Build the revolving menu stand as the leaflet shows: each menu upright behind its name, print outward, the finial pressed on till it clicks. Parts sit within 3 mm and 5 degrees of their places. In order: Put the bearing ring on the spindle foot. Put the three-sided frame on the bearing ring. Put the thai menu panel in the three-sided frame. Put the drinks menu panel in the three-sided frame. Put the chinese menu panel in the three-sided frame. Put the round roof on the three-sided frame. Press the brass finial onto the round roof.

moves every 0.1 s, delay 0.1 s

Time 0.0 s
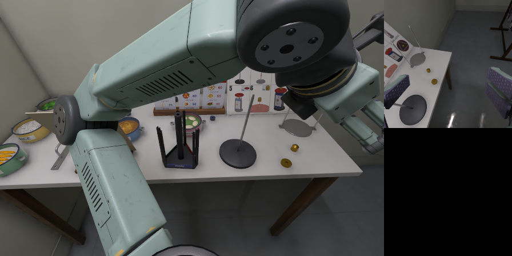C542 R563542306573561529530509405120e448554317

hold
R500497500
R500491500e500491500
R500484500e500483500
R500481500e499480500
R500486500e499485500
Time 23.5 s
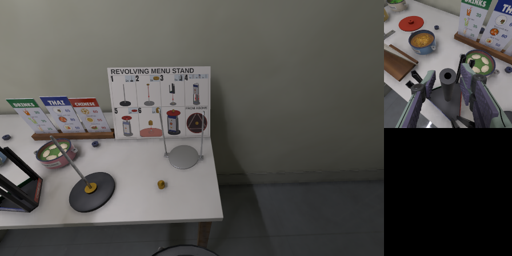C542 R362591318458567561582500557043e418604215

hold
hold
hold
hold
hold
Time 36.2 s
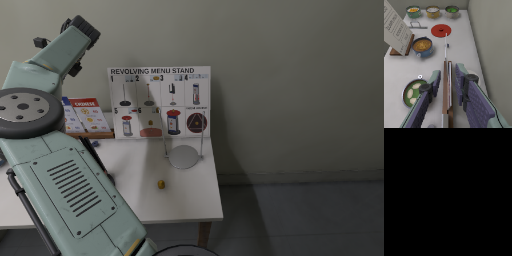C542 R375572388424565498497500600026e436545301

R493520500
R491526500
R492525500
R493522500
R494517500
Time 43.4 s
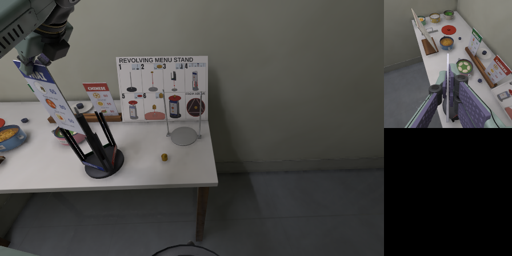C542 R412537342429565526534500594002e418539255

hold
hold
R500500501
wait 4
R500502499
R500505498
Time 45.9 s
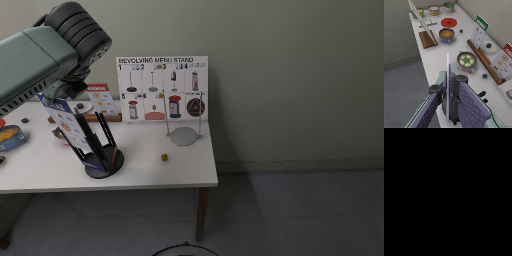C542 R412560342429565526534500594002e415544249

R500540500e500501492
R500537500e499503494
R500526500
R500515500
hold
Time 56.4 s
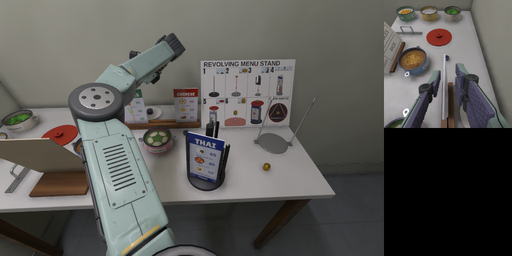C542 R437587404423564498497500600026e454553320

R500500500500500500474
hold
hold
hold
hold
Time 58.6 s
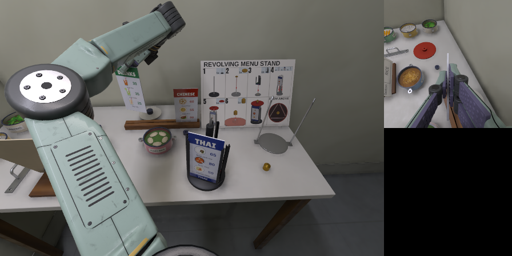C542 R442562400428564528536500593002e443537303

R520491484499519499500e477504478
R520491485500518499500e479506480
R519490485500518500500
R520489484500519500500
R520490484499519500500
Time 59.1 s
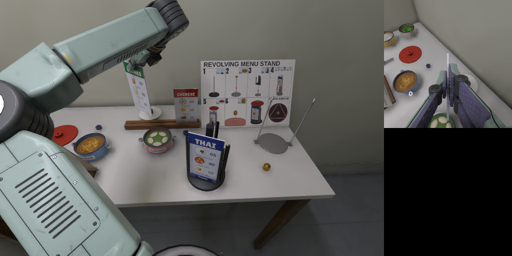C542 R453557392441564550565500576002e432538291

R520491484499519499500
R520491485500518499500
R521490484500519499500
R521490484500519500500
R520490484500519500500
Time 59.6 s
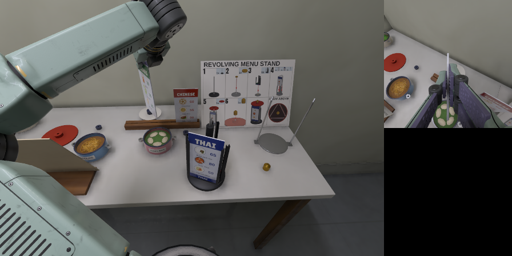C542 R463552384460564565585500553002e426540283

R520490484500519500500
R520490484500519500500
R520490484499519500500
R520490484499519499500
R521490484500519499500
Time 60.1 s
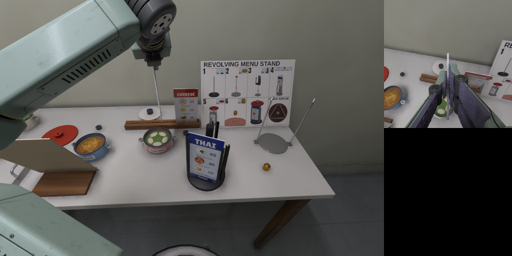C542 R473547375484564575598500521002e420545276

R520491484500519500500
R521491484500519500500
R520490484500519500500
R520490484500519500500e497509499
R521490483499519500500e498506500
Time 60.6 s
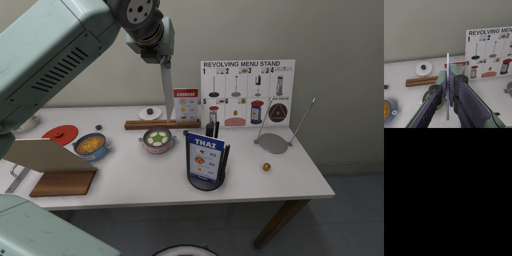C542 R484542367510564576599500487002e417552275

R521490483499519499500
R521490483500519499500
R520491483500519500500
R521490483500519500500
R521490483500519500500
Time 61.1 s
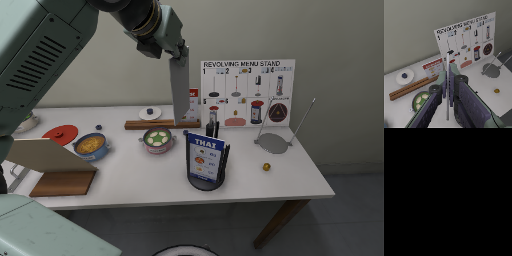C542 R495537357535564568589500454002e417556277

R521491483500519500500
R519493484500519500500
R518496485500518500500
R514506488499513500500
R509515492499507500500
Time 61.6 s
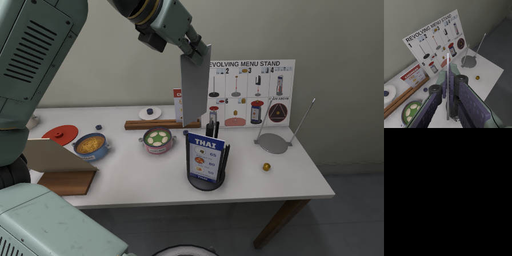C542 R505533349556564553569500427002e419560284

R504513496
R501505499500501500500
hold
hold
R501501500
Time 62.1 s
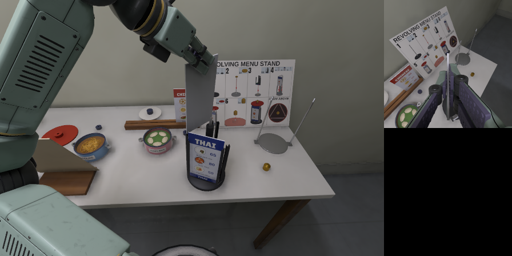C542 R507537347559565549564500423002e419564285

R502503501
R502504501
R501504501
R500504500
R500504500
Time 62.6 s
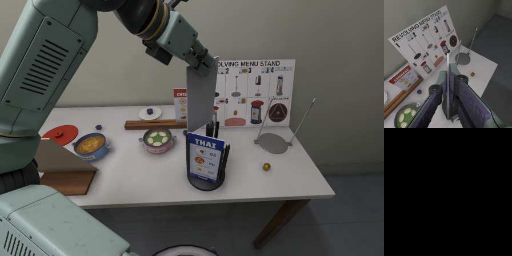C542 R508538347559565549564500423002e419565286

R500505500
R500505500
R500504500
hold
hold
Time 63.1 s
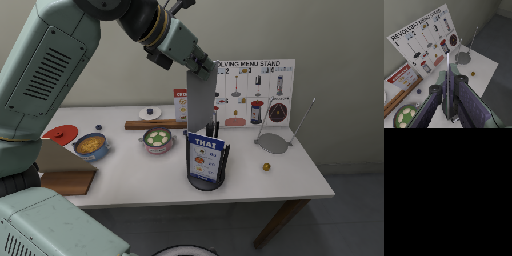C542 R508541347559565549564500423002e418566285

hold
R499506500
R499514500
R499527500
R500537499
R500543500
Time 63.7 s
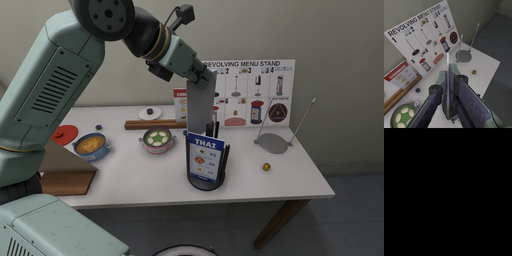C542 R508549347559564549564500423002e417571284

R500542500e497538494
R500542500e499538494
R501542500e499535491
R500541499e499532487
R500537499e500529487
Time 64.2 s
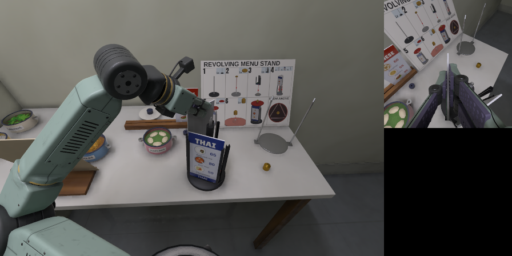C542 R508571347559564549564500423002e416590280

R500526500
R500514500
hold
hold
R500500500
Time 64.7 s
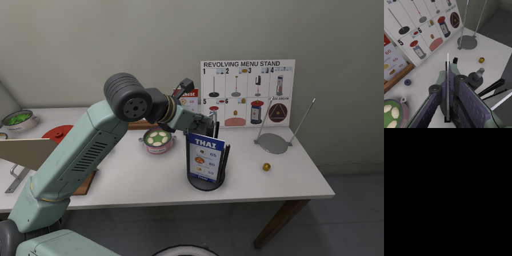C542 R508581347559565549564500423002e416599276

hold
R500500500500500499510
hold
hold
hold
hold
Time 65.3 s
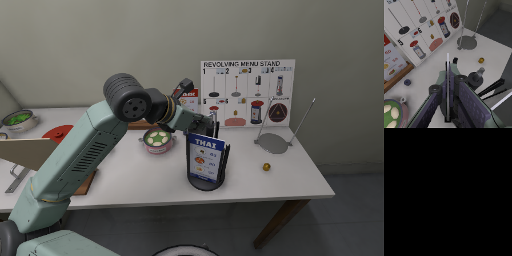C542 R508581347559564549564499423002e416600276

R500500500500500500500
hold
hold
hold
hold
R497487498
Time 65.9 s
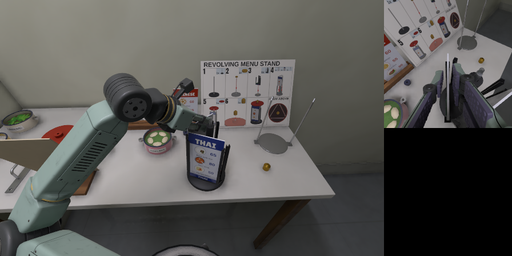C542 R508581347559564549564500423016e416600276

R495474496
R494468494
R494467495
R494468495
R495470496
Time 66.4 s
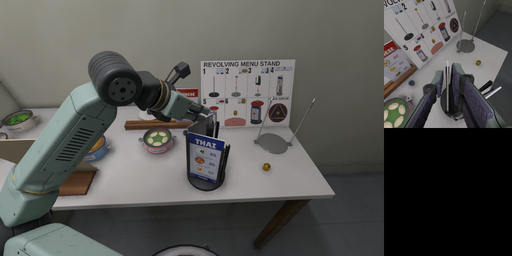C542 R506569345559564549564500423016e415591277

R497482497
hold
hold
hold
R500500500e497492492
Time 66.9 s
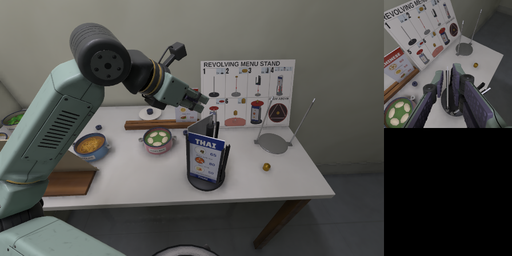C542 R504561344559564549564499423016e414585278

Re491477477
Re490465466
Re492460462
Re496458462
Re500457463
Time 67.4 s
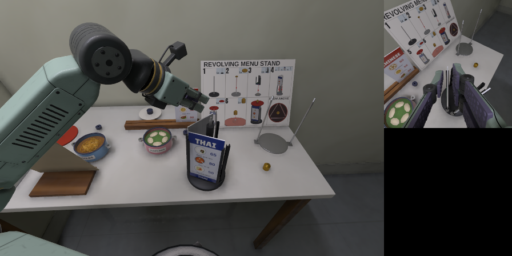C542 R504561344559564549564500423016e411572266

Re503459464
Re507458466
Re510460470
Re513460472
Re515465476
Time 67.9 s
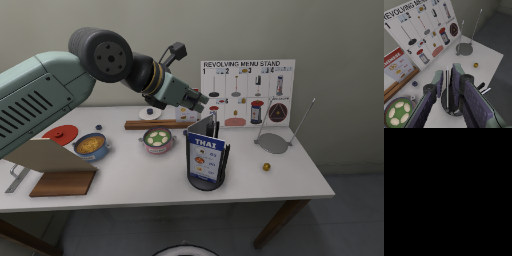C542 R504561344559564549564500423016e413550248

hold
Re504492494
hold
hold
R500500500
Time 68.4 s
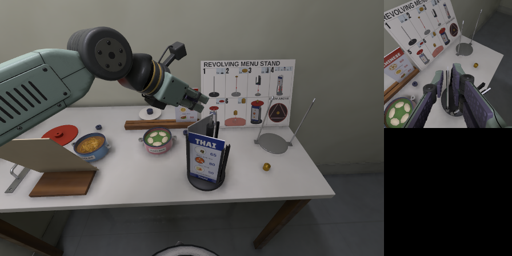C542 R504561344559564549564500423016e417540241

R499500504500501500510
R497501515500504500500e492517526
R494502528500508500500e490525543
R491504542500512500500
R489504549500515501500
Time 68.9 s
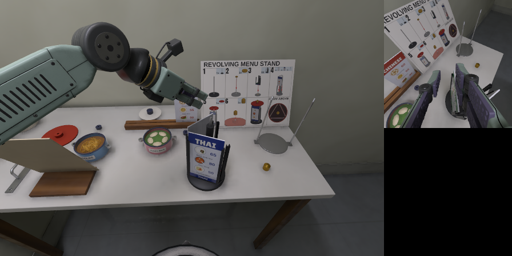C542 R502561354564564542555500416026e414548257

R489504550500515501500
R489505551500515501500
R489505552500515500500
R489504552501515500500
R489504553501515501500
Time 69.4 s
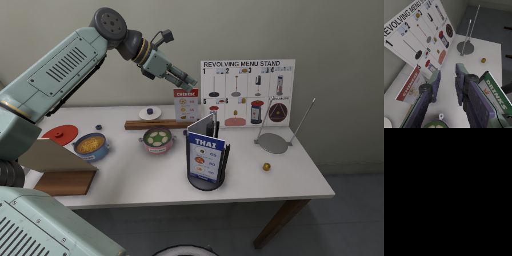C542 R496564381573564522529499404026e422558288

R489505551501515501500
R491505545500513501500
R491505540500511501500e547492546
R493509532501509501500e542493535
R496517521501506500500
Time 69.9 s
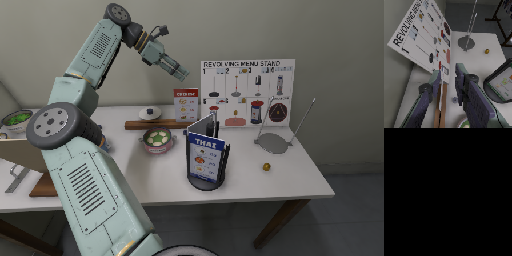C542 R491566402576565505507499400026e440558311

R497519511
R498511505501500501500
hold
hold
hold
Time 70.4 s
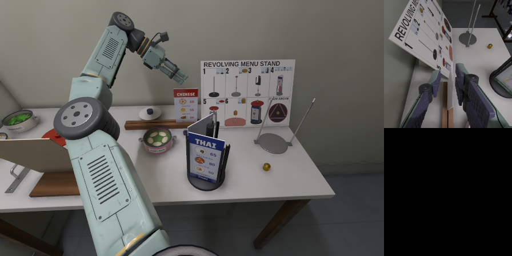C542 R491572406576565503504500400026e447559318

R502510500
R505519500
R507525500
R507524500
R507521500
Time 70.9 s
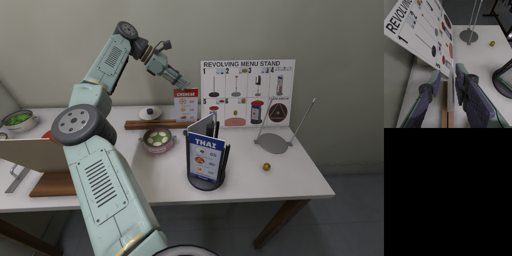C542 R493581406576565503504500400026e444564316

R506516501
R504511500
R502507500
R500503500
R500501500
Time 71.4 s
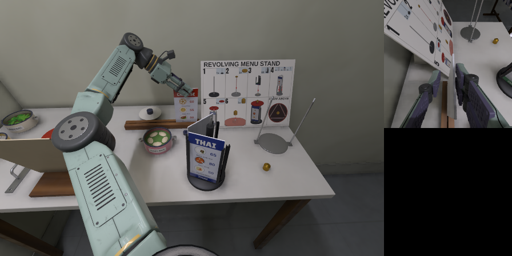C542 R495587406576565503504500400026e443567316

R500500500500500500474
hold
R500500500
hold
hold
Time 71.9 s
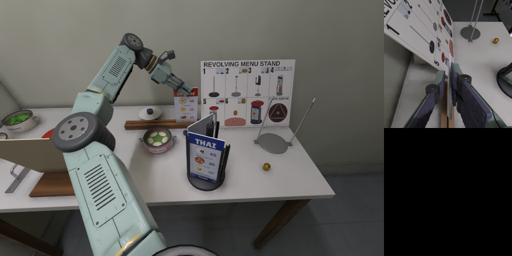C542 R495587406576565503504500400006e443568316

hold
hold
hold
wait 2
R500491500
R500482500
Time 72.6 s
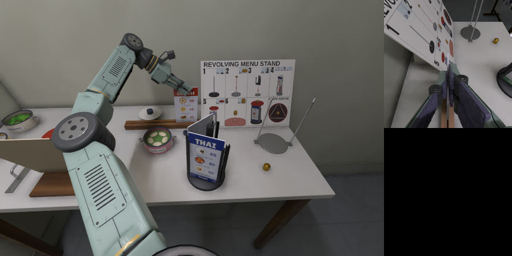C542 R495587406576565503504500400002e443568316

R500472500
R501466500500499500500
R500457501500493500500
R500450501500487500500
R499444500500484499500e493468483
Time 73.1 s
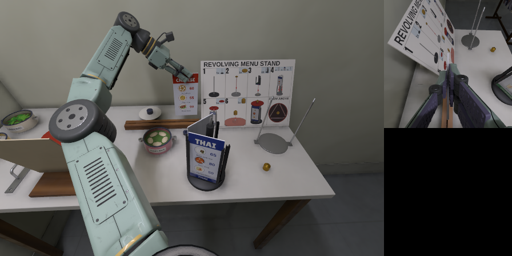C542 R495569406575566508510500401002e445560316

R500444500500483499500
R500443501500482500500
R501444500500482500500
R501445497500481500500e499475485
R503450492501481500500e495484486
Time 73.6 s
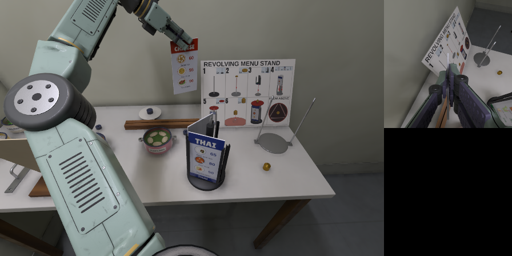C542 R495540406569566531541499409002e444542308

R506456487501481500500e492488484
R509461481500481500500e491488482
R512467474500480499500e488490480
R514474468500481499500e487492480
R517482462500481500500e487497481
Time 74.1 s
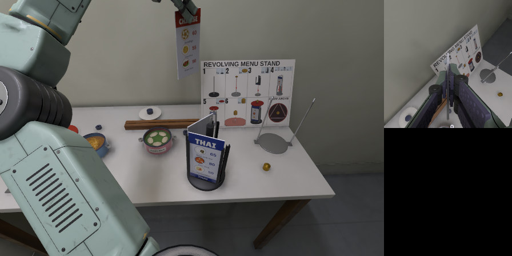C542 R500519396554565553570500429002e440535299

R520487457499481500500e489499486
R522494453499482499500e491503491
R522498451499482499500e495504497
R522501450499482500500e501501502
R523501450499483500500e507494504
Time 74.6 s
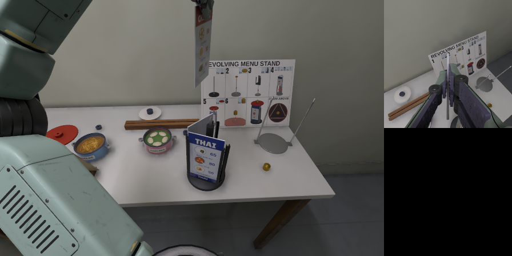C542 R511514370531565570591500459002e435535292

R523502450499482500500e511486501
R522505451498481500500e513477493
R519513457498481500500e513472487
R515522464498481500500e512474486
R512533473499481500500e513483497
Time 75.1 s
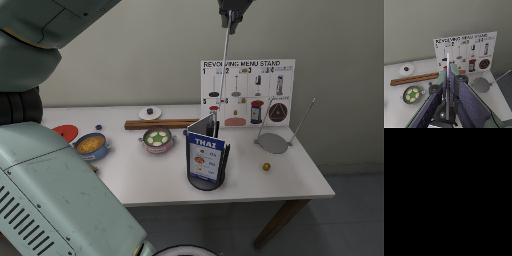C542 R521518348509565576599500488002e439527290

R508540481499481500500e515493511
R504539490499484500500e513499515
R501534495499487500500e510500512
R500519499499493500500e505500506
R500507499
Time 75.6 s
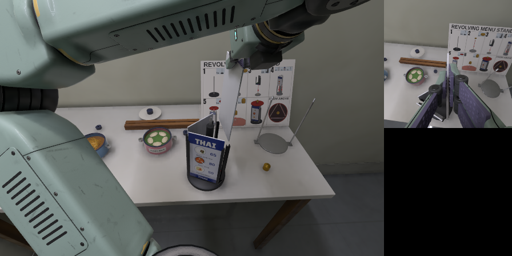C542 R523536341488565575599500517002e444523292

R500501500
hold
hold
R499502500
R499504499
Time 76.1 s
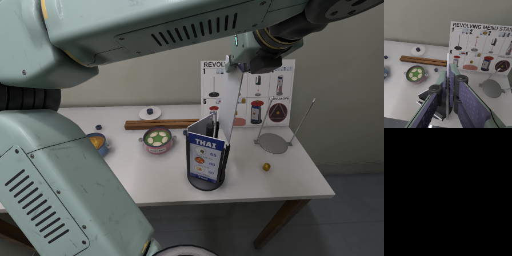C542 R523537341487565575599500517002e445523293

R499506499
R500506500
R500506500
R500505500
R500503500
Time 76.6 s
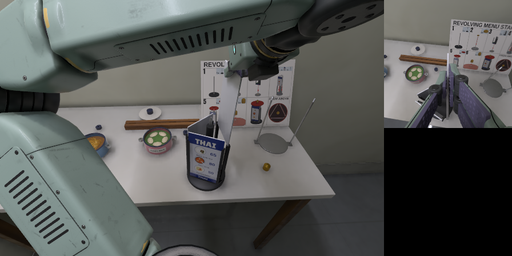C542 R523540341487565575599500517002e444524293

hold
hold
R500506500
R500515500
R500527500
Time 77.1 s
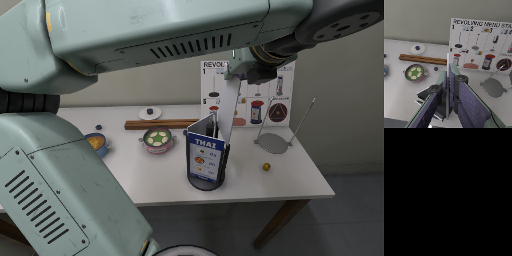C542 R523542341487565575599500517002e444525293

R501536499
R500542499e496512507
R500543500
R500543500499500500500
R500542499
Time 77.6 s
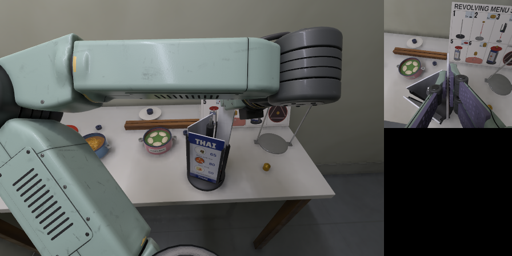C542 R523562341487565575599500517002e441530296

R500541499
R500538500e500516514
R500526500e501520517
R500515499e501518514
Re501509507
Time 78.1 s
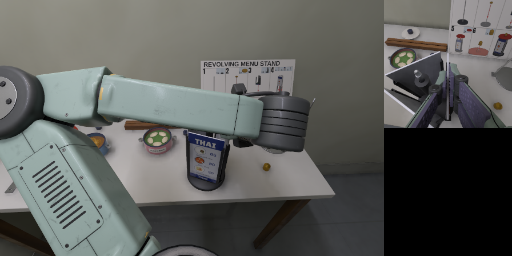C542 R523579341487565574599500517002e441536301

R500501500
hold
hold
R500500500500500500510
hold
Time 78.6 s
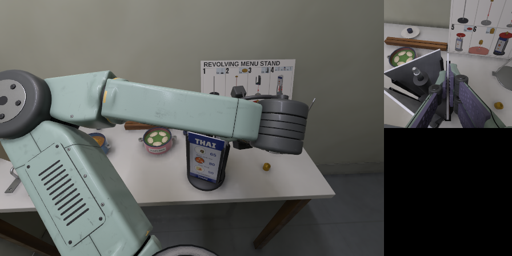C542 R523580341487565574599500517002e441538303

hold
hold
hold
hold
R500498499
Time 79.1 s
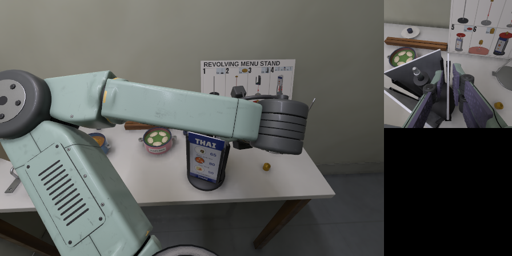C542 R523580341487565574599500517016e441538303

R500491498
R501482496
R501473493
R501468492
R501464492
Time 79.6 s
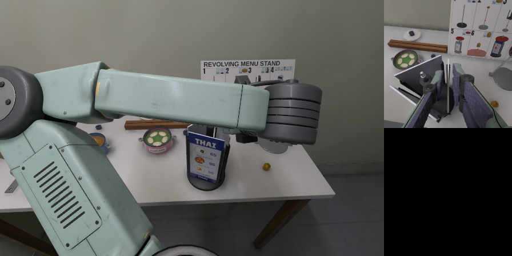C542 R524570338487565574599500517016e442535301

R502464492500500500524
R501469495
R500476498
R500486500
hold
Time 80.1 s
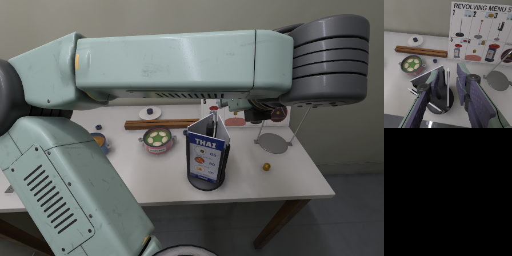C542 R524556336487566574599500517035e443531298

R500499500
hold
R500500500
B499503500
B498509500
B497515500
